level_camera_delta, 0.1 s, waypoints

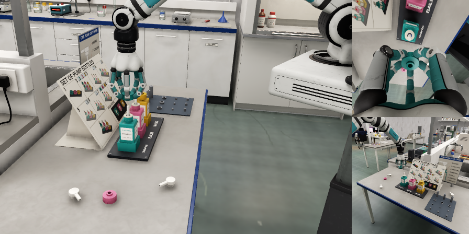R -149 397 1039, 0 100 0, 66 0 -75, 35, tips 0 -25 146, 24 -8 146, 15 21 146, -16 21 146, -25 -8 146. Base. Camera 633, 2 42 91, 100 -4 0

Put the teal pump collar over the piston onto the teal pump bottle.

R494495537501453500485t500512494i484506491m490485491r510486492l518505491 B500500500
